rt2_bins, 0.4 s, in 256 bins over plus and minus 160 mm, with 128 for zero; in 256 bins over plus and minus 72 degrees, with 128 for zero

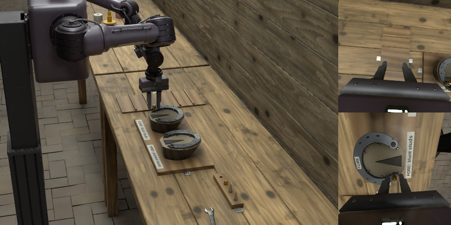R 404 120 97, 1 0 -100, -100 -7 -1, 26. L 459 348 169, 43 -1 -90, 0 -100 1, 44. Camera -25 -1727 1029, 23 86 -45, 97 -25 2

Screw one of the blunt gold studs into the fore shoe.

0 128 128 128 127 129 210 195 128 128 128 128 128 128 154
